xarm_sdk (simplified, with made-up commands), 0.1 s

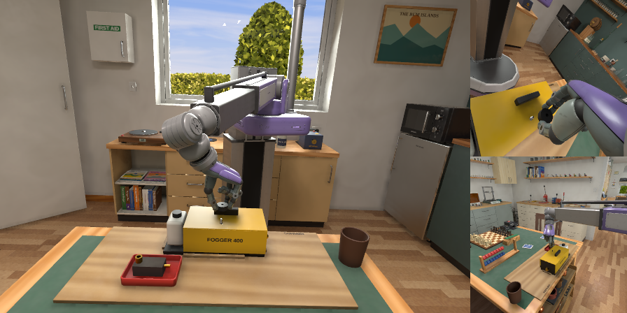R 611 -359 459, 0 0 -100, -25 97 0, 21, tips 15 28 122, 23 64 123, 5 65 123, -8 29 64, -17 31 56. Base. Camera 1175 -510 758, -92 29 -28, 29 96 5
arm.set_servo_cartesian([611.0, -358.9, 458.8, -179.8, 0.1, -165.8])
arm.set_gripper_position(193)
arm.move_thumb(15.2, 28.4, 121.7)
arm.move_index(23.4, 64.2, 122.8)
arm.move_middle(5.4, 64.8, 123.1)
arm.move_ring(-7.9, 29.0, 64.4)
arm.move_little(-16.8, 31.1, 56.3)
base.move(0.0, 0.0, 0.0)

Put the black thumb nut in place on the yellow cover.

arm.set_servo_cartesian([608.8, -358.3, 454.2, -179.9, -0.1, -163.3])
arm.set_gripper_position(57)
arm.move_thumb(16.5, 48.1, 114.8)
arm.move_index(23.0, 55.3, 120.9)
arm.move_middle(5.3, 53.9, 119.1)
arm.move_ring(-8.1, 29.3, 63.1)
arm.move_little(-16.3, 31.1, 57.2)
base.move(-0.1, 0.0, 0.0)
